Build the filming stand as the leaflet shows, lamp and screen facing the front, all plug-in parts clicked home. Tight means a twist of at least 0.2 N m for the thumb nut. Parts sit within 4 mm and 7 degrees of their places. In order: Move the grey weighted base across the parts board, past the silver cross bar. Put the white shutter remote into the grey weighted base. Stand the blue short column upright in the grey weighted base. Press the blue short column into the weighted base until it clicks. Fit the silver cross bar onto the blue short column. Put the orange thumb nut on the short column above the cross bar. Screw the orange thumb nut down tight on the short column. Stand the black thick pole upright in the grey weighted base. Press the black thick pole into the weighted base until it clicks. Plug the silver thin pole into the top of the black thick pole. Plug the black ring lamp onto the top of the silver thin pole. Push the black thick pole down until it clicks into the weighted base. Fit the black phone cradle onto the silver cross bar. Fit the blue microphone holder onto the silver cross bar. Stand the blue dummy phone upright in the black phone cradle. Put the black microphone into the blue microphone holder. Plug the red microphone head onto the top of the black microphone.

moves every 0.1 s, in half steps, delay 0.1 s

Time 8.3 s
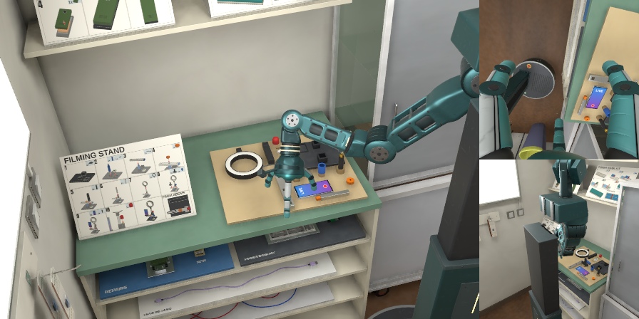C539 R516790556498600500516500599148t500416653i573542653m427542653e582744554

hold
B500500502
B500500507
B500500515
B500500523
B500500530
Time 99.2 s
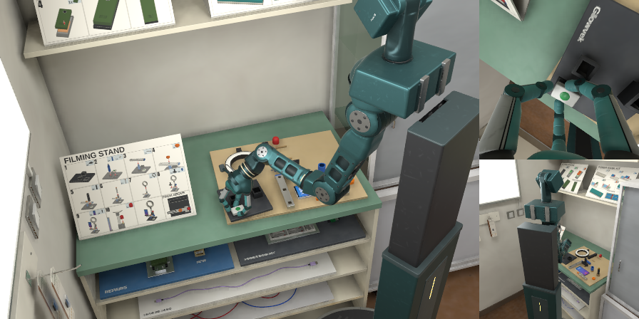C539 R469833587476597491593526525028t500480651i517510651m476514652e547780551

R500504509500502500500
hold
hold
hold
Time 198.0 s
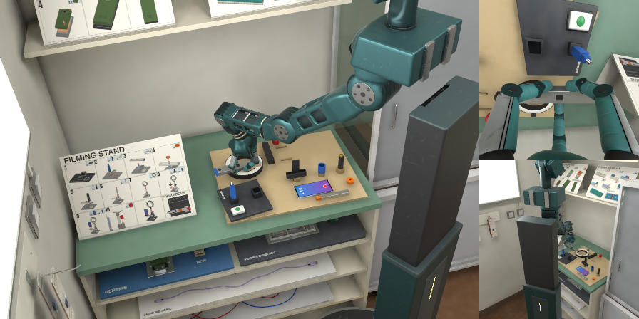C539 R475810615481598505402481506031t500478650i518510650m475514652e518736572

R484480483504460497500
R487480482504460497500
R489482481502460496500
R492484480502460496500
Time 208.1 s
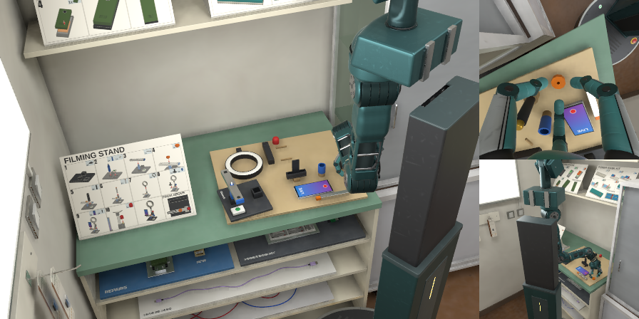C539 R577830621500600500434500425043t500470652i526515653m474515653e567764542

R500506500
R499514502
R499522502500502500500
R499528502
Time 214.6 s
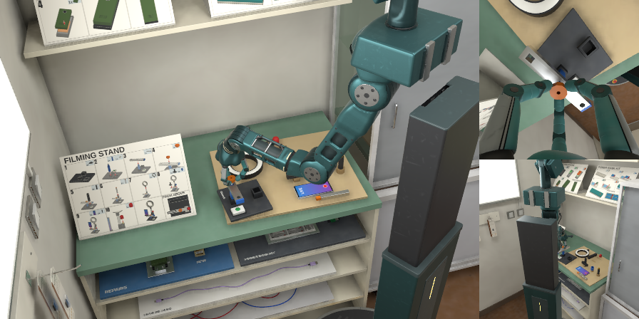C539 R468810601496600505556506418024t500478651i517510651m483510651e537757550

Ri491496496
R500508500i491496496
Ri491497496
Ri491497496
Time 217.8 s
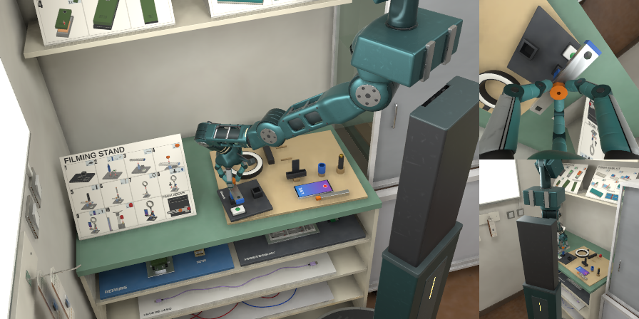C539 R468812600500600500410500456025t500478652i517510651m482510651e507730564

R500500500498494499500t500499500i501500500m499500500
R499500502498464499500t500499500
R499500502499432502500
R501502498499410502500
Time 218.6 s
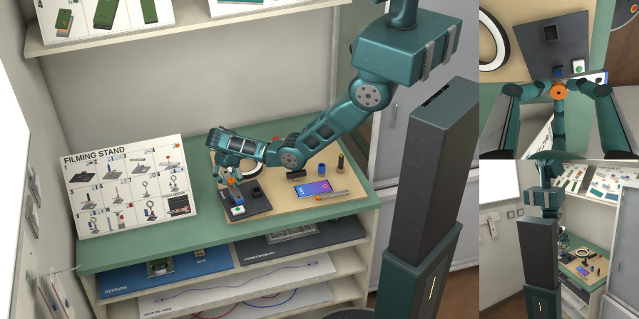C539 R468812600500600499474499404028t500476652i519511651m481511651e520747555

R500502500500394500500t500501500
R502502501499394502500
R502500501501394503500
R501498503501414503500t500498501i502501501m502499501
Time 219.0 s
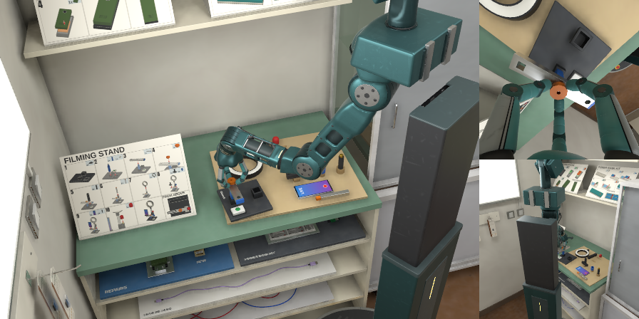C539 R468812600501600499547499412028t500477652i519511651m481511651e532754552

R501500503501450503500
hold
R500502500500502500500t500503499i497498499m502499499
R500502500501528498500t500507498i493496497m506496497
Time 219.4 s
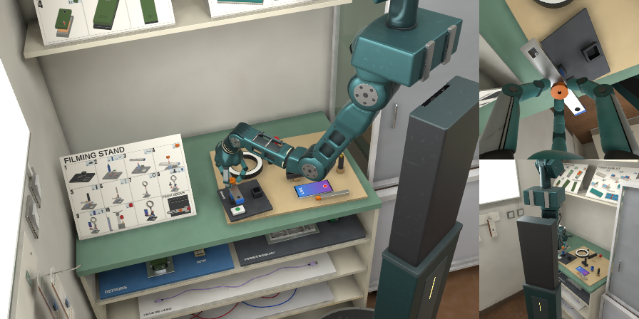C539 R468812601499600500572500430030t500475652i521512652m481511653e536756552

R503502499499566497500t500509497i489494496m510494495
R500500500498594499500i491495496
R500500500500606500500t500505498i493496497m508496496
R500500500501608498500m509495496
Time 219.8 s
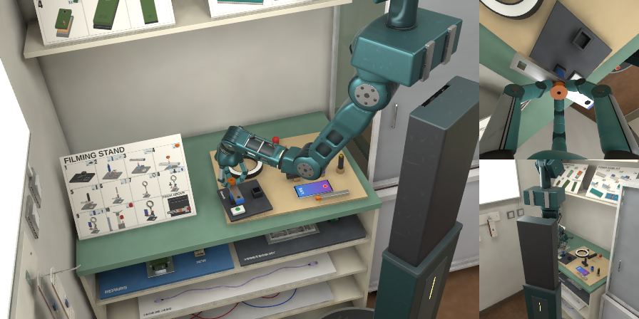C539 R468812601500600499531499405024t500479651i517510651m482510652e532754552

R500500500501608498500
R500500500501606498500t500505498
R500500500500606500500
R500500500500600500500
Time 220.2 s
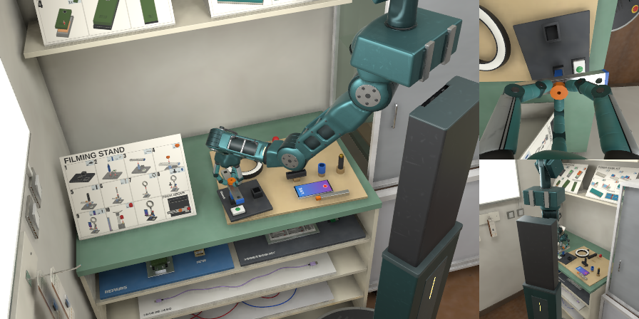C539 R468812601500600500458500409024t500479651i517510651m483510652e521747555

R500500500498592499500
R500500500499582497500t500504498i494497497m507496497
R500498500499558497500t500502499i498499499m503498499
R501498498500530500500t500499500i501500500m499500500
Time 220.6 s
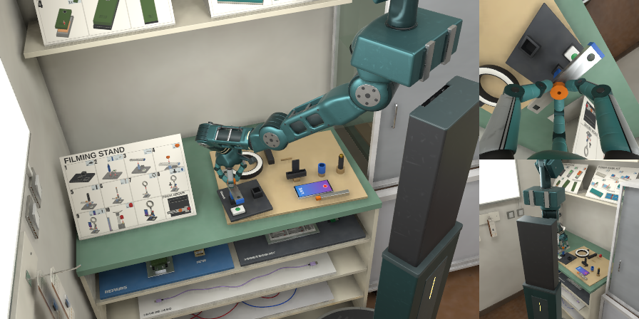C539 R468812601500600500412500452024t500479651i518510651m483510652e509733562

R501500498500506500500t500499500m499501500
R503500499500490500500t500498500i501501500m498501500
R500500500500460500500
R500502500500430500500
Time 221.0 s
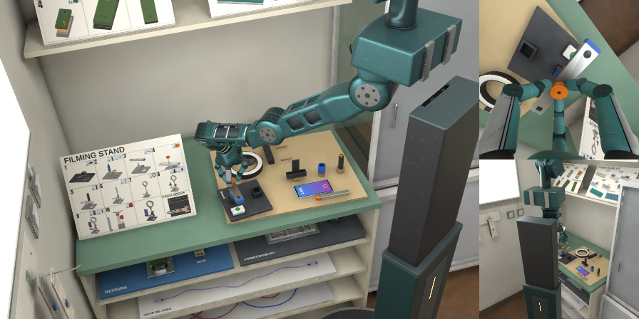C539 R468812601500600500412500453029t500477652i519511651m481511652e506730564

R501500498500408500500
R501500498500400500500
R503500499500396500500
R502500501501394503500t500501500
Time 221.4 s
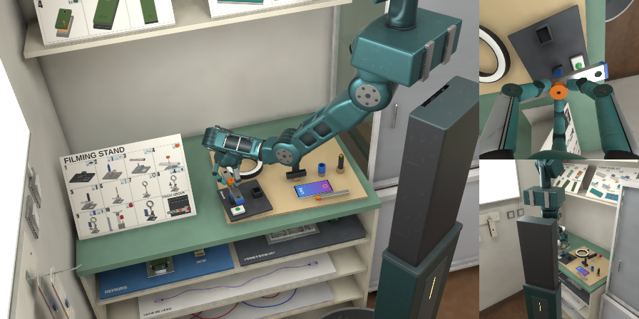C539 R468812600500600499458499409030t500476652i520511651m480511652e517744557

R502500501501394503500m499501500
R502500501500394500500t500499500i501501500m498501500
R500500500500394500500
R502502501501394503500t500498501i502501501m499500501
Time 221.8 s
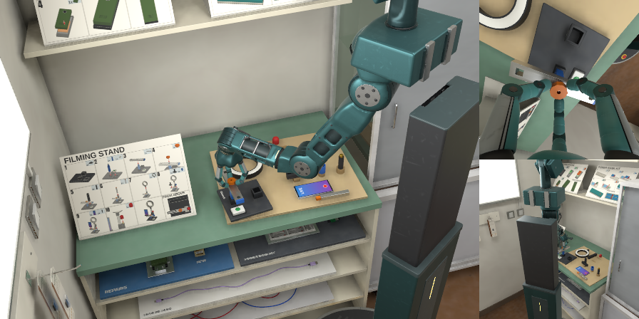C539 R468812600501600499531499405031t500476652i520512651m479512652e530753552

R502502501501418503500t500503501i498499501m503498501
R502500501502452501500
R500500500500484500500t500505500i496498500m505497500
R500502500500502500500t500502499m503498499
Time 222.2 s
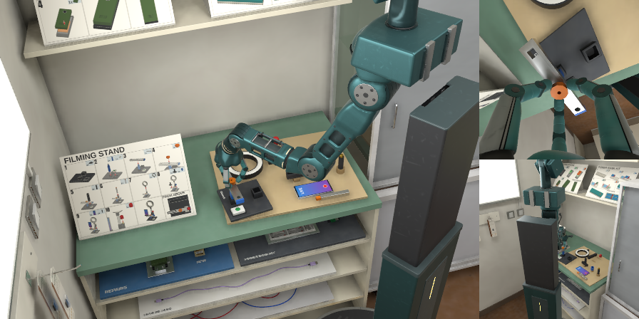C539 R468812601500600500572500431028t500478653i520511653m481511653e536756552

R500500500498534499500t500505498i494496497m506496497
R500500500498572499500t500506498i492495496m508495496
R500500500500598500500t500506498
R500500500500604500500t500506497m508495496
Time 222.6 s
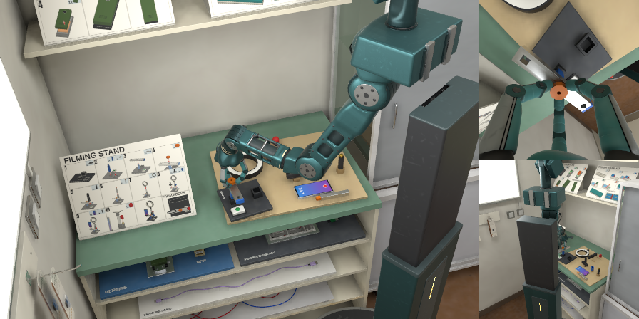C539 R468812601500600499546499411024t500479652i518510652m483510652e534755552

R500500500501606498500t500507497i491495496m509494495
R500500500501606498500t500508497i490494496m511494495
R500500500501608498500
R500498500500606500500
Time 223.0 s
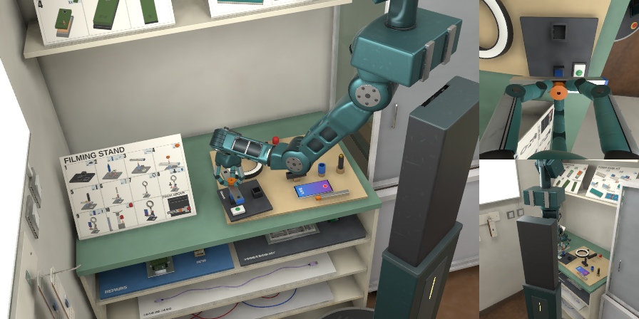C539 R468813600500600500473499404024t500480652i518510652m483510652e524749554

R500498500500600500500i490494495
R499500502498592499500
R499500502498580499500t500506497i493496496m508495496
R500498500499554497500t500502499i497498499m503498499
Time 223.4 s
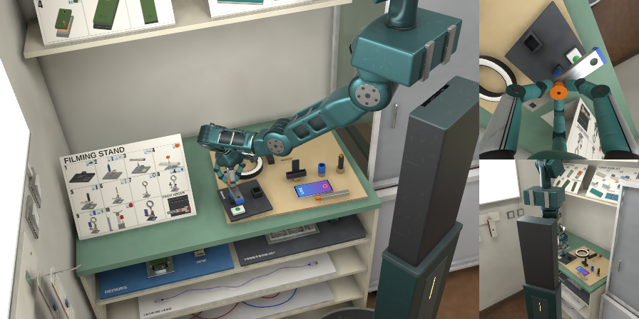C539 R468813601499600499418499442024t500480652i518510652m483510652e511737560

R500498500501528498500t500499500i501500500m499500500
R502498501500510500500t500499500m499501500
Rt500498500i501501500m498501500
R503500499t500498500i502501500m498501500
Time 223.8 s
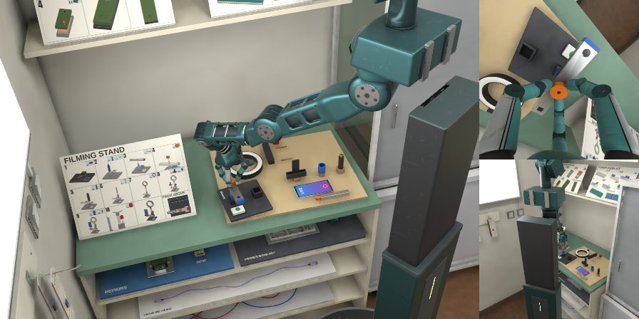C539 R468812601500600500409500459027t500478652i519511652m481511653e505728565

Rt500497500i502501500m497502500
Rm498501500
R500500500500496500500t500499500
R498500499500486500500m499501500
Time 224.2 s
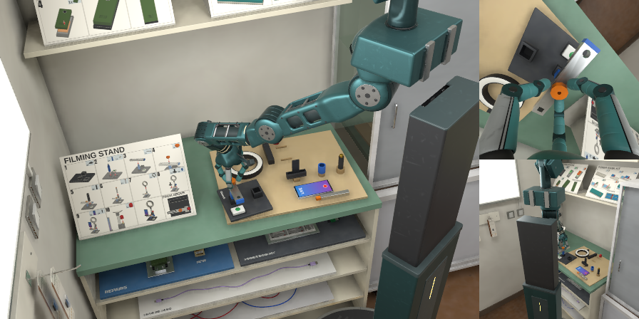C539 R468812601500600500409500458033t500475652i521512652m479512653e506728565

R498500499500456500500i501501500
R500500500500428500500
R503502499500408500500
R501500498500398500500
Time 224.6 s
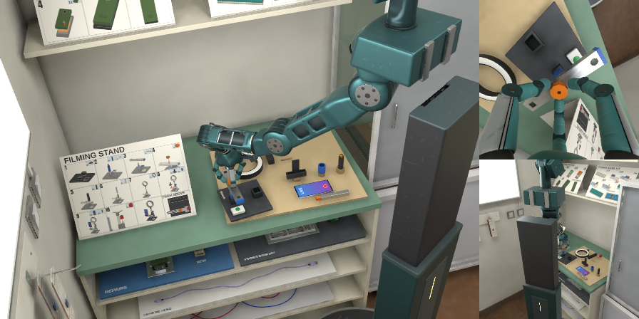C539 R468812601500600499429500429034t500475652i522513653m478513653e511737561

R501500498502394501500
R502500501501394503500t500499500
R502502501499394502500
R502500501500394500500
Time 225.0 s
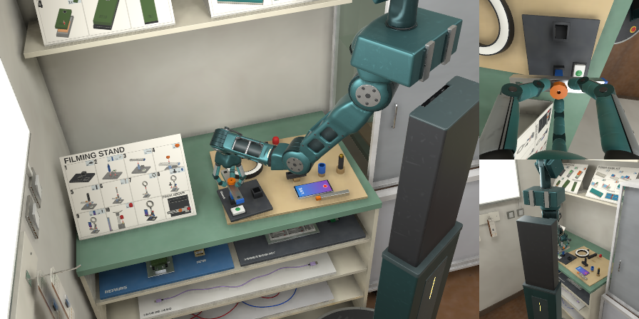C539 R468812601500600499496499400035t500474652i522513653m478513653e524750554

R502500501502394501500
R502500501501396503500t500501500i499499500m501499500
R500500500501422503500t500505500i496497500m505497500
R500500500500456500500
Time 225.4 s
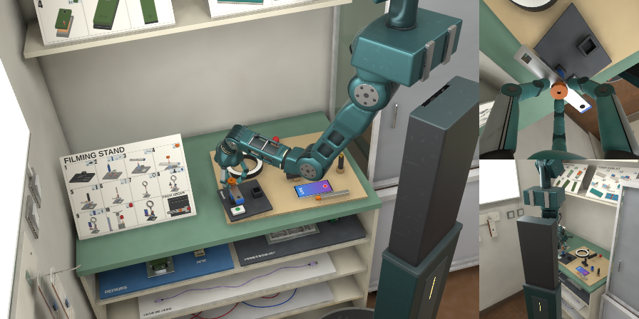C539 R468812600500600500564500423034t500474652i522513653m478513653e534755552

R500502500500486500500t500505500i495497500m505497500
R500502500500504500500t500501500i498499499m502499499
R502502501500538500500t500504498i494496497m506497497
R501502498498574499500t500507497i490494495m510494495
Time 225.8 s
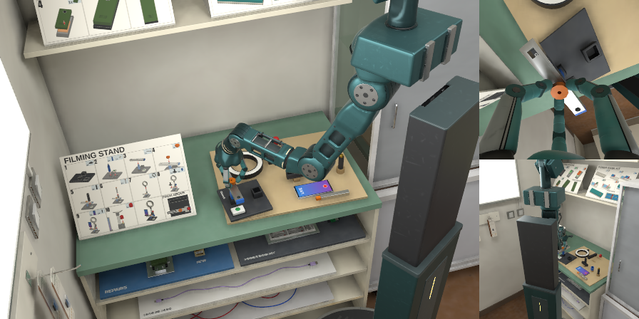C539 R468812601500600500569500428026t500478653i519511653m482510653e536756552

R500500500498598499500t500508496i490494495m511494494
R500500500500606500500m510494495
R500500500501608498500
R498500499501608498500
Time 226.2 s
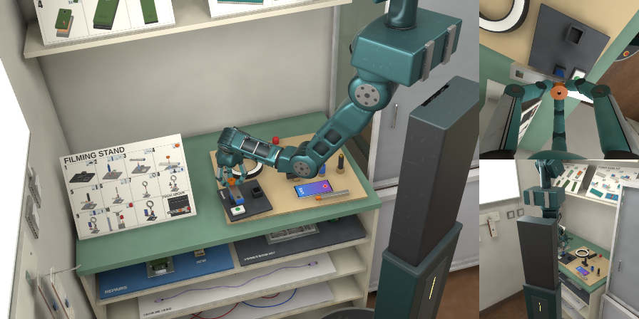C539 R468813601499600499509499400024t500479652i517510652m483510652e530753552

R498498499501608498500
R498498499500606500500
R500498500498598499500
R500498500498590499500
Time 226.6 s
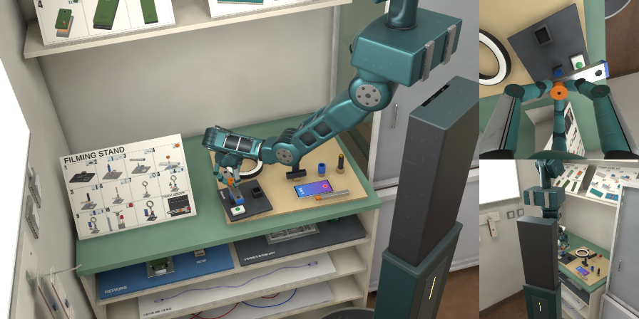C539 R468813601499600500438499421024t500479652i517510652m483510652e517744557

R500498500501578498500t500505498i494496497m507496497
R500498500501552498500t500501499i498499499m502499499
R500498500498524499500t500499500i501500500m499500500
R500498500498504499500t500499500m499501500
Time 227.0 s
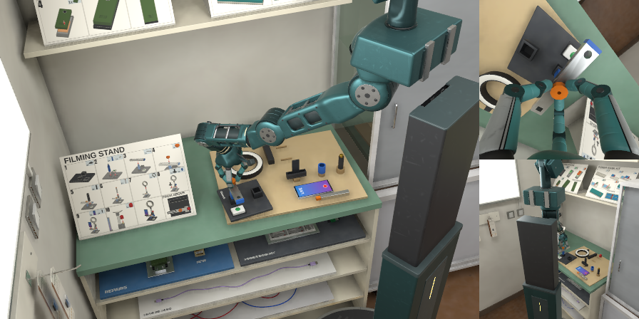C539 R468813601500600500410500457026t500478652i518510652m482510652e506730564

R500500500500486500500t500498500i501501500m498501500
R500500500500454500500t500498500i502501500
R501500498499424502500
R501500498499406502500i502501500m498501500
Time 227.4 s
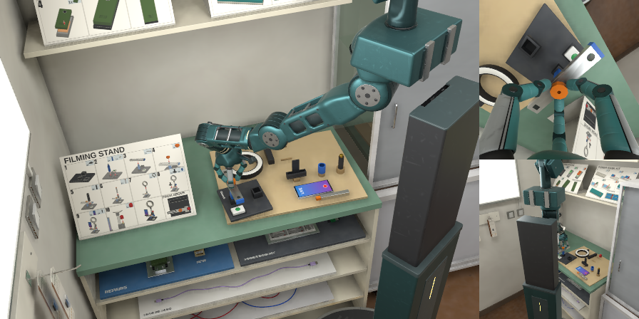C539 R468812601500600499420500440030t500476652i520512652m480511652e508733563

R501500498502398501500m498501500
R502500501502394501500t500499500m498501500
R503502499502394501500i501501500
R502502501500394500500
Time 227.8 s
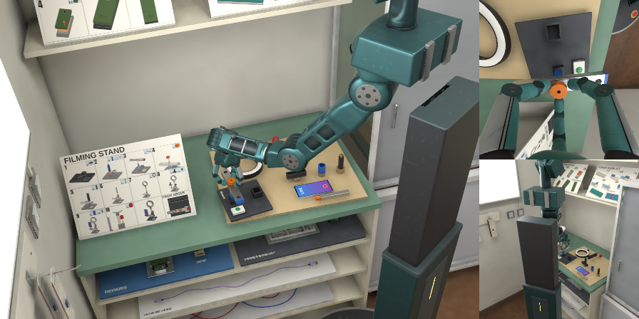C539 R468812601500600499480499402033t500475652i521512652m479512652e521747555

R502502501500394500500
R502500501499394502500
R502500501501398503500i499499500m501499500
R501500503501424503500t500504500i496498500m504498500
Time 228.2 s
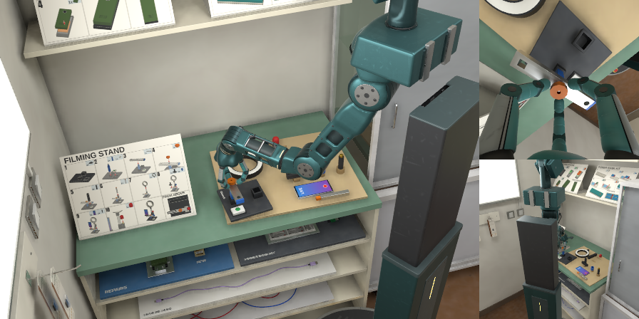C539 R468812600500600499551499414034t500475652i522513652m478513652e532754552

R502500501502460501500
R500500500500490500500i496498500m504498500
R500500500500506500500t500504501i497498500m500500499
R500502500498540499500t500501500i497498499m504498499
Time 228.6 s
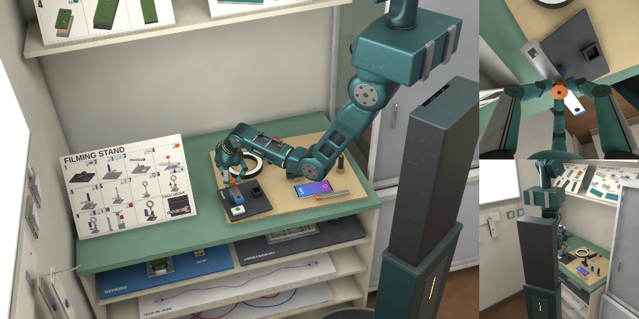C539 R468812601500600500571500430027t500478652i519511653m481511653e536756552

R501502498498578499500t500504498i493496496m508495496
R501502498500602500500i493496496m509495496
R500500500501606498500t500506497i493496496m508495496
R500500500501606498500i493496496m509495496
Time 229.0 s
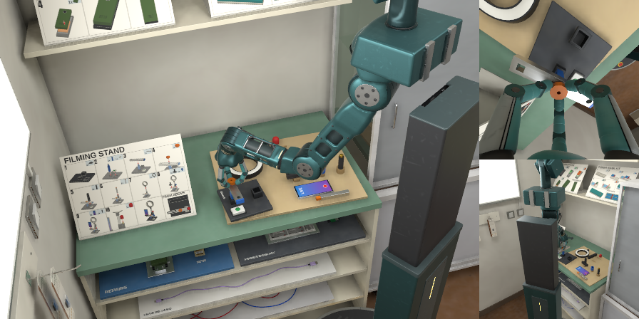C539 R468813600500600499525499403024t500479652i517510652m482510652e532754552

R500498500500606500500t500507497i492495496m510494496
R500498500500606500500
R500498500501606498500
R500498500499598497500
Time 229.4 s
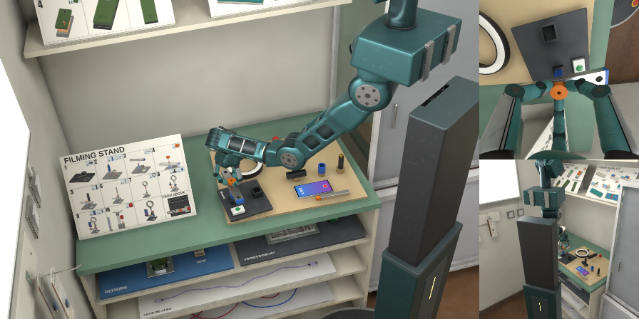C539 R468813601499600500452499412024t500479652i517510651m482510652e520747555

R500498500498590499500
R500498500498576499500t500504498i495497498m506496497
R500498500501548498500t500501500i499499500m501499500
R503498499500522500500t500499500i501500500m499500500
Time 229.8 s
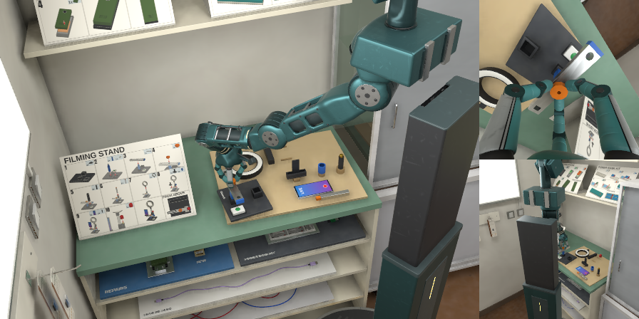C539 R468812601500600500411500454025t500479652i518510652m482510652e508732563

R501498498500502500500t500499500i501501500m499501500
R501500498500484500500t500498500i501501500m498501500
R500500500500450500500
R500502500500422500500
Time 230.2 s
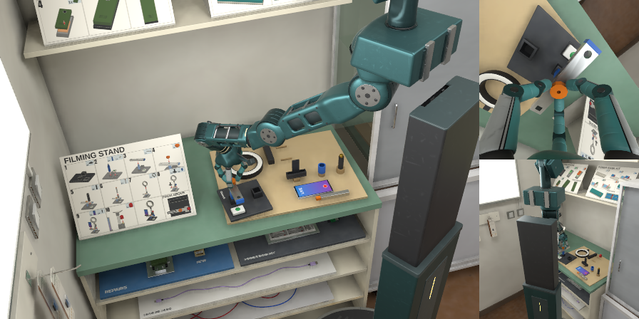C539 R468812601500600500413500451029t500477652i519511652m480511652e507730564

R501500498500404500500i502501500m498501500
R501500498500398500500
R502500501500396500500
R502500501500394500500
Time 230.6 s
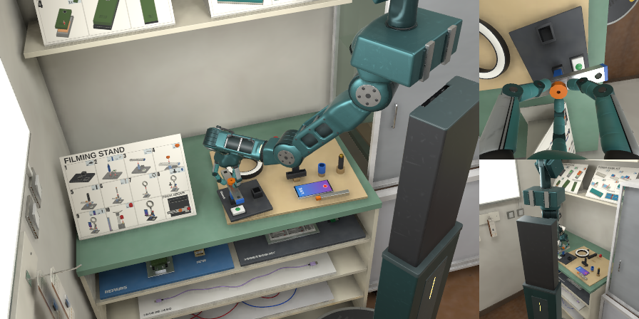C539 R468812600500600499463499407032t500476652i521512652m479512652e518745556

R502500501501394503500t500499500
R503502499501394503500i501500500
R502500501501394503500
R502500501500398500500t500501500i499499500m502499500
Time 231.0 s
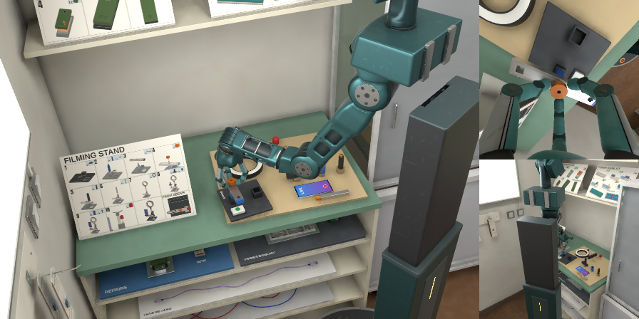C539 R468812600500600499536499407033t500475652i521512652m478513653e531754552

R501500503502428501500t500504500i496498500m504497500
R499500502502464501500
R500502500500488500500t500504500i496498500m504498500
Rt500501500i498499499m503498499
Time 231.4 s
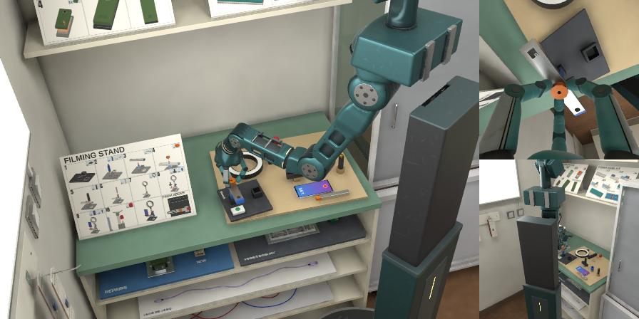C539 R468812601500600500572500431027t500478652i520511653m481511653e536756552

Rt500503498i494496497m507496497
Rt500504498i493496496m507496496
R500500500t500506498i492495497m508495497
Rm507496497
R500500500500502500500
R500500500500506500500
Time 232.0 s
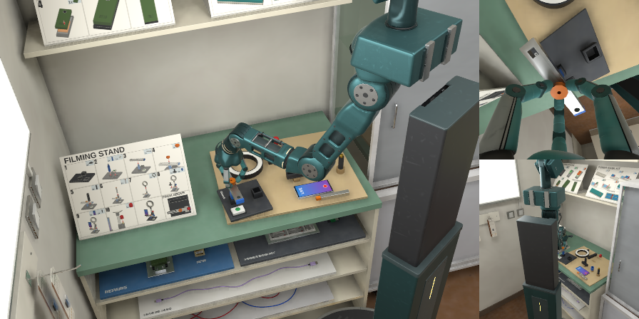C539 R468812601500600500572500431025t500480652i518511652m483510652e536756552

R500500500500526500500
R500500500498562499500
R500500500498592499500
R500500500500606500500m508495496
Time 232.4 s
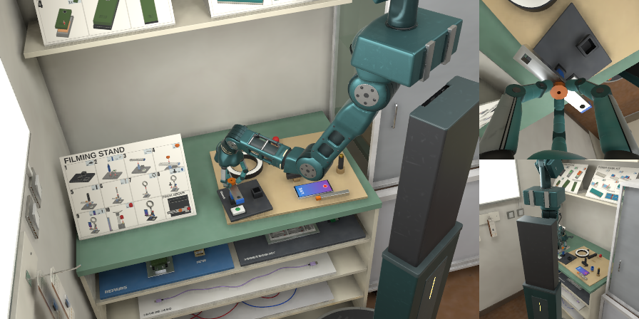C539 R468812601500600499550499413024t500479652i518511652m483510652e534755552

R498500499503608499500t500507497i491495496m509494495
R498500499501608498500t500508497i490494495m510494495
R500500500500606500500m511494495
R500500500500606500500i490494495
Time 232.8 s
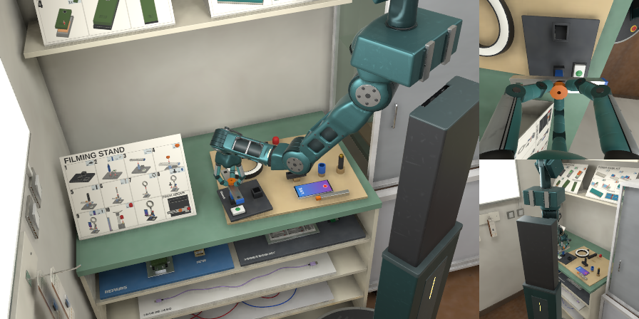C539 R468812601500600499477499403024t500480652i518510652m483510652e524750554

R500500500500602500500i490494495
R500500500499592497500
R500500500498584499500t500507497i491495496m509494496
R500498500498560499500t500503499i496498499m504498499
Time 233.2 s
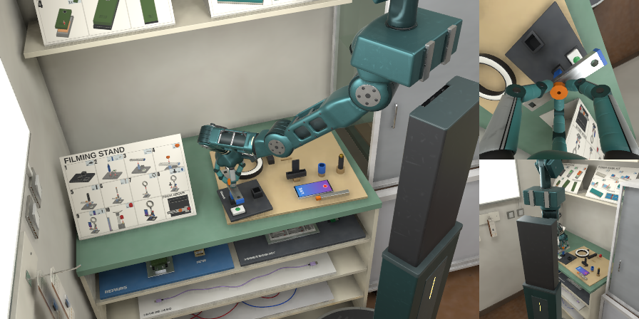C539 R468812601500600500420500440024t500480652i518510652m483510652e512738560

R500498500500532500500t500499500i501500500m499500500
R500500500500508500500
R500500500500494500500t500498500i501501500m499501500
R500500500500464500500t500498500i502501500m498501500
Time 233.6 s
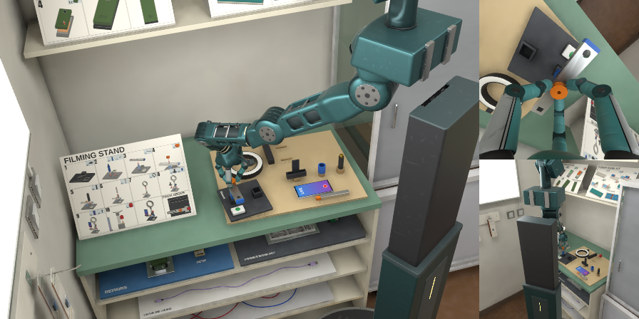C539 R468812601500600500410500457027t500478652i519511652m481511653e506729564

R500500500500432500500t500497500i502501500m497501500
R501502498500410500500
R500500500500400500500m498501500
R503500499502396501500
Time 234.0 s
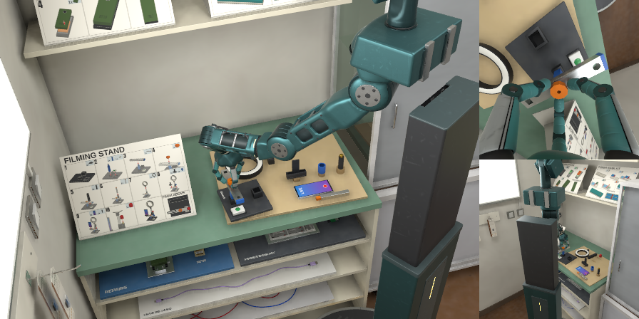C539 R468812600500600499440499420032t500475652i521512652m479512653e514740559

R503500499502394501500i501501500
R503502499500394500500
R502500501499394502500t500499500
R502500501499394502500
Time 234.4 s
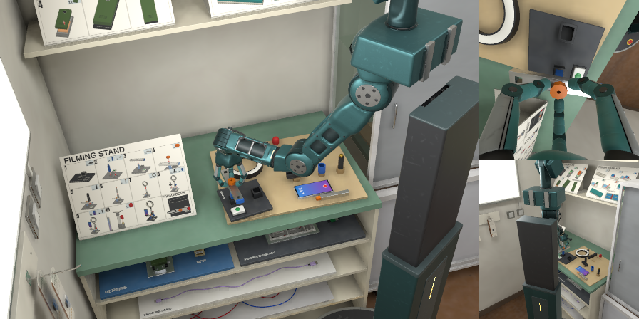C539 R468812600501600499511499401034t500475652i522513652m478513653e527751553

R502500501501394503500
R499500502502414501500t500505500i496497500m505497500
R499500502502450501500t500505500
Rt500505500i496497500
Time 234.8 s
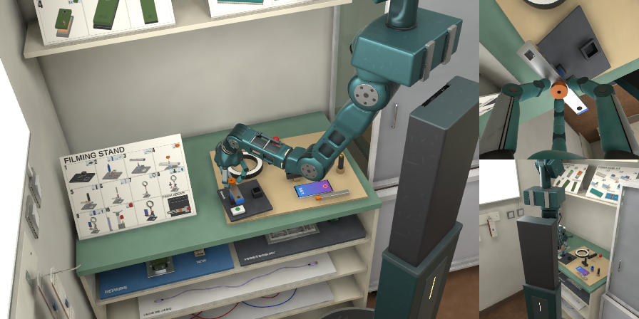C539 R468812601500600500569500428030t500477652i521512653m480511653e535756552

R503502499499502502500t500501500i498499499m503498499
R503502499498528499500t500504498i494497497m507496496
R503502499498566499500t500505497i492495496m508495495
R500502500498594499500i493496497m508496496
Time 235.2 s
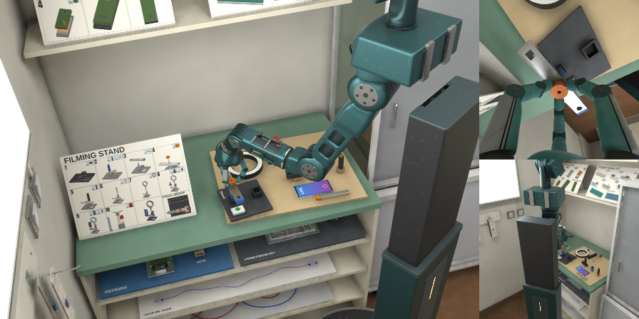C539 R468812601500600499562499422025t500479652i518511652m483510652e536756552

R500500500501606498500t500506498
R500500500501608498500t500506498i492495497m508495497
R500500500501608498500t500507497i491495496m509494496
R500500500500606500500t500508497m510494495
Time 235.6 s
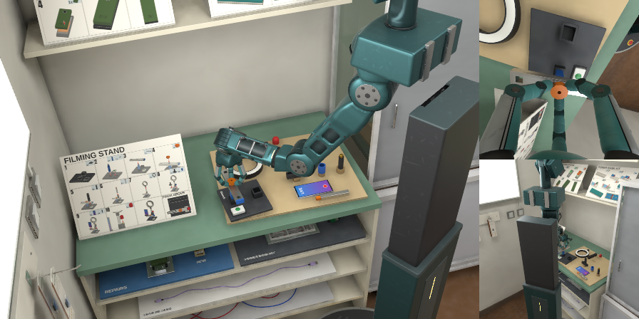C539 R468812601500600499493499400024t500479652i518510652m483510652e527752553

R500500500501606498500
R500500500501600498500t500507497
R500498500498592499500
R500498500498582499500t500506498i493495497m508495497
